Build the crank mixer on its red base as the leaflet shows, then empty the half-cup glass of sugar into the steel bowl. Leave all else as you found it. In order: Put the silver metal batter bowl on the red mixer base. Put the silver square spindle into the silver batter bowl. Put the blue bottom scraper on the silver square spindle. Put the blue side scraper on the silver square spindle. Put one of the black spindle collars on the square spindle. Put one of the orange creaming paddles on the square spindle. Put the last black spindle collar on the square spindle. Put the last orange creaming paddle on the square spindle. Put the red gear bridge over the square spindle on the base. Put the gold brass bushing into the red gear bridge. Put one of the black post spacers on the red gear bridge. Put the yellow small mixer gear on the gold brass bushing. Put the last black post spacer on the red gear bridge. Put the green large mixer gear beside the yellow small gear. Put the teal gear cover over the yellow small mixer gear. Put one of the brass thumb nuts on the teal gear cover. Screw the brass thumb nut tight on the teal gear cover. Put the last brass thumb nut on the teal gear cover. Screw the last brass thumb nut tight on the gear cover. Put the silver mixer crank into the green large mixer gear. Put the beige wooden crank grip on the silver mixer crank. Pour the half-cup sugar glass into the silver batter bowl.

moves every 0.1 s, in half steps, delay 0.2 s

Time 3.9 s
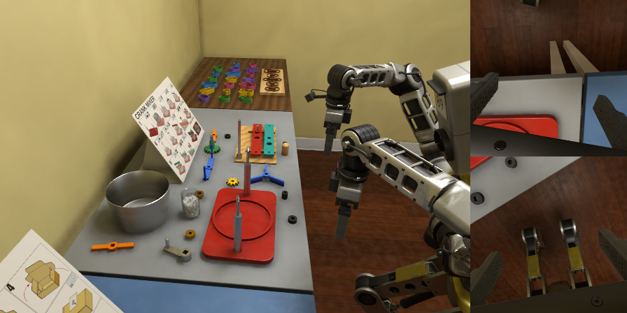C531 R572627477500600500537500593110e634585512 L562637402500600500463500407110e597590339

hold
R500498500 L500498500
R500490500e500490500 L500490500e500490500
R500480500e500478500 L500480500e500478500
R500470500e500468500 L500470500e500468500
R500462500e500462500 L500462500e500462500
R500454500e500458500 L500454500e500458502
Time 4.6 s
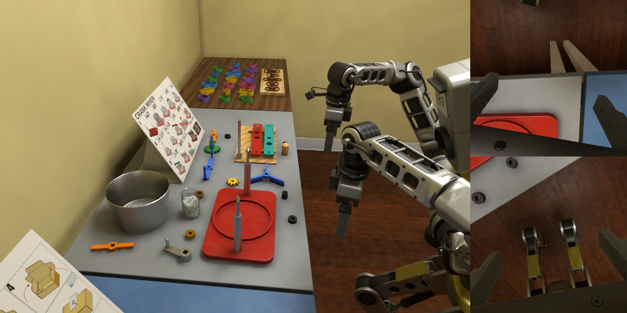C531 R572624477500600500537500593110e634581512 L562634402500600500463500407110e597586339

R500448500e500458498 L500448500e502456502
R500450500e500458498 L500450500e502456502
R500456500e500458500 L500456500e500458500
R500460500e500458500 L500460500e500458500
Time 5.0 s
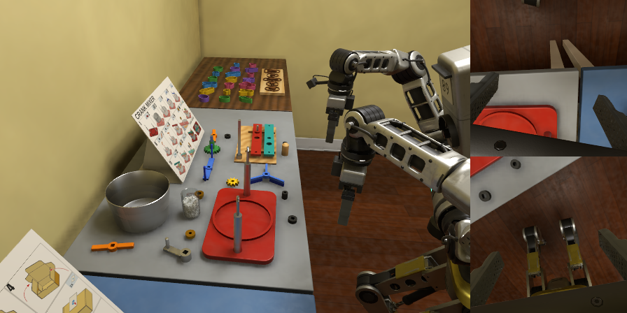C531 R572615478500600500537500593110e634574511 L562624402500600500463500407110e597579340

R500460500e500458500 L500460500e500458500
R500458500e500458500 L500458500e500458500
R500460500e500458500 L500460500e500460500
R500460500e500460500 L500460500e500460500
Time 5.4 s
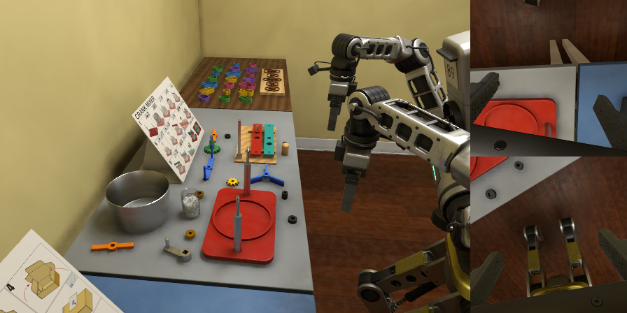C531 R572604477500600500537500593110e634562511 L562614402500600500463500407110e598568340

R500460500e500460500 L500462500e500460500
R500458500e500460500 L500458500e500460500
R500462500e500460500 L500460500e500460500
R500460500e500460500 L500460500e500460500
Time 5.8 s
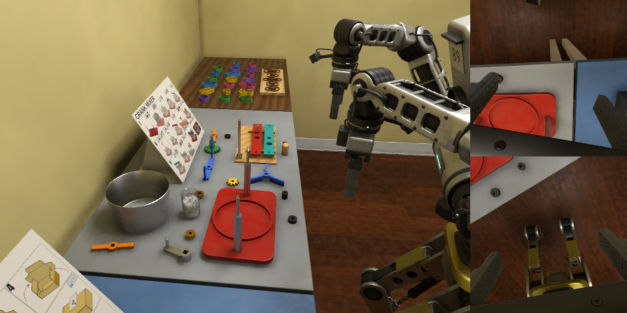C531 R572595477500600500537500593110e634553511 L562605402500600500463500407110e598559340

R500462500e500460502 L500464500e500460500
R500460500e500460500 L500460500e500460500
R500460500e500460500 L500458500e500460500
R500460500e500460500 L500460500e500460500
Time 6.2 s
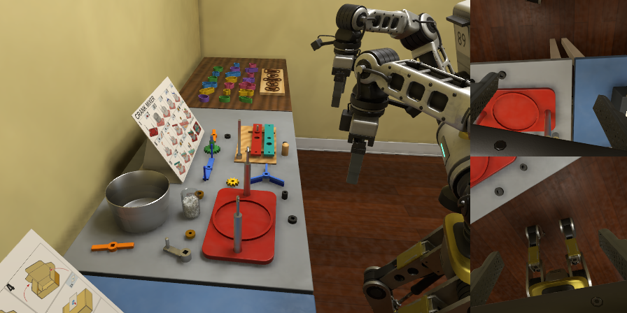C531 R572586477500600500537500593110e634545511 L562596402500600500463500407110e598550340

R500462500e500460500 L500462500e500460500
R500462500e500460500 L500462500e500460500
R500460500e500460500 L500462500e500460500
R500462500e500460502 L500462500e498460498
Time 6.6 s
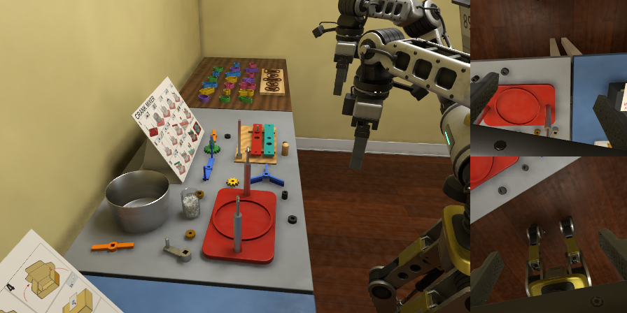C531 R572578477500600500537500593110e634536511 L562588402500600500463500407110e598541340

R500468500e500460504 L500468500e498462498
R500478500e500468504 L500478500e498470498
R500490500e500484502 L500490500e498484498
hold
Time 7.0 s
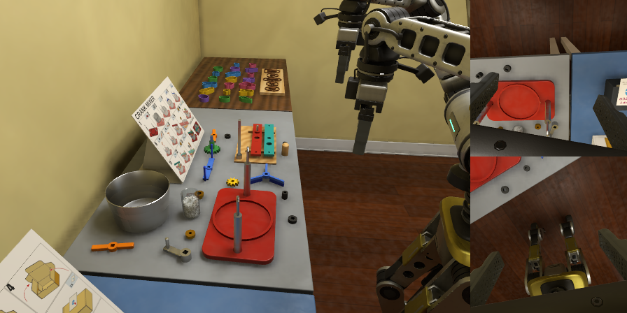C531 R572570477500600500537500593110e634528512 L562580402500600500463500407110e597533339

hold
hold
hold
R508508522502504504500 L500498500
R517520548502510506500
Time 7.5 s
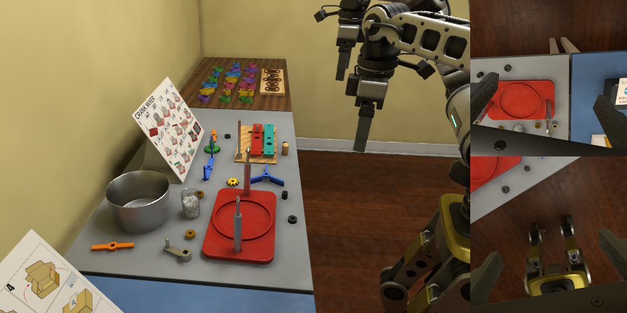C531 R572570477500600500537500593110e634527512 L562579402500600500463500407110e597533339

R527532572502514510500e553504555
R531536584504516512500e561512563
R533538588504516512500e557530577
R533540588502516512500e551546583
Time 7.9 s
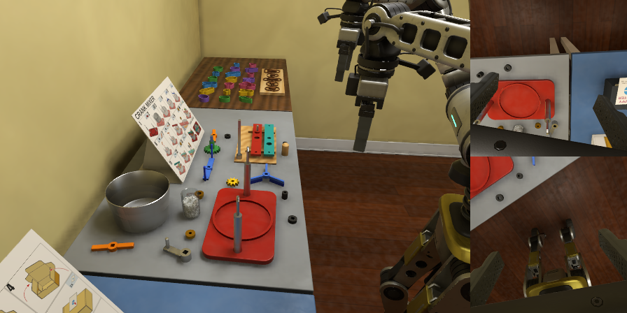C531 R576575489495600502545501589110e645529523 L562579402500600500463500407110e597533339

R533540588502516512500e553554579
R533540588502516512500
R533540588502518512500e557562561
R533538588502518512500e559566555
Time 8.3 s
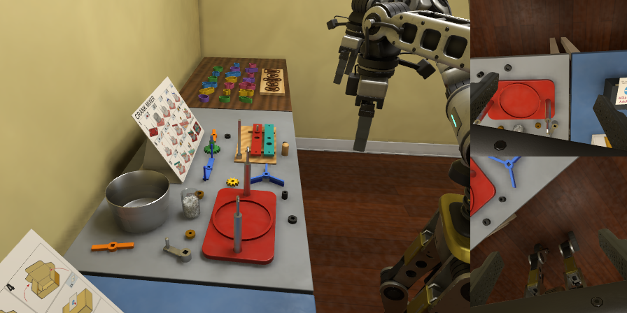C531 R583583508485599505555504583110e657540540 L562579402500600500463500407110e597533339

R533538588502516512500e561566547
R533540588502516512500e560576543
R533540588502516512500
R533540588502516512500
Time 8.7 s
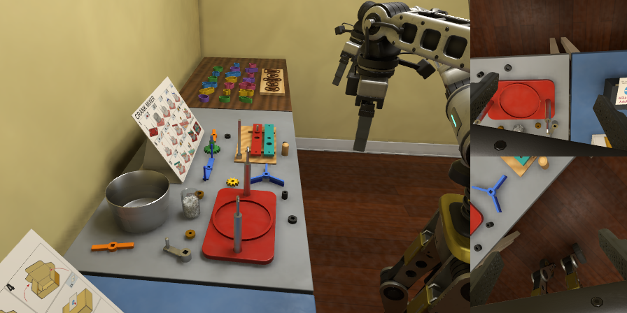C531 R590591525478597507563509577110e667551549 L562579402500600500463500407110e597533339

R533538588500516512500
R533536584500516512500
R527532570500514510500
R519524552500510508500
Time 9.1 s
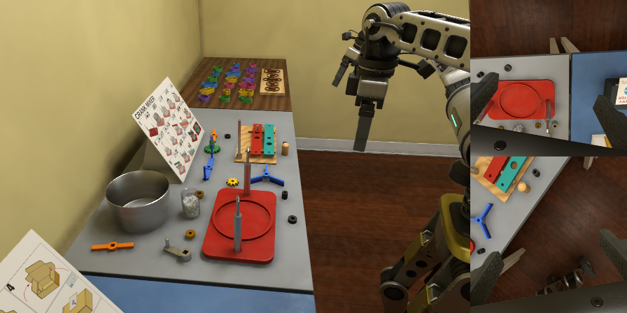C531 R597601547469594511572516568110e684572555 L562579402500600500463500407110e597533339

R510512528
hold
R500500500
hold
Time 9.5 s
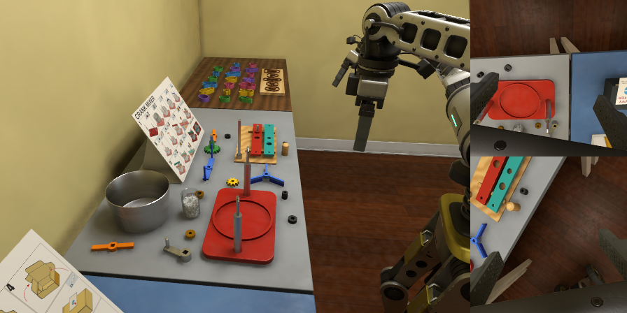C531 R601605556465593513575520563110e688579555 L562579402500600500463500407110e597533339

B501500499
B508500492
B520500479
R498502502 B534499464
B546498452
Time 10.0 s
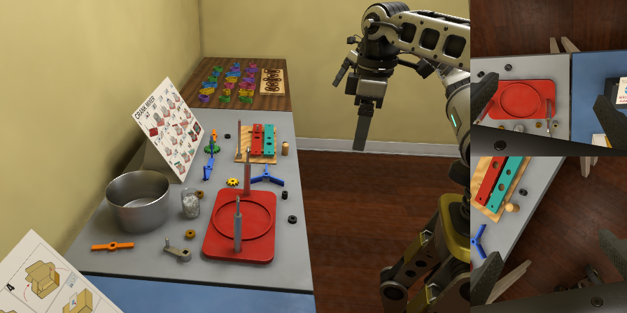C531 R602605558465593514576520562110e688578556 L560579404500600500461500408110e591533343

R498502504500502500500 B555497444
L498500504 B559497439
R500500502 B559497438
B556497441
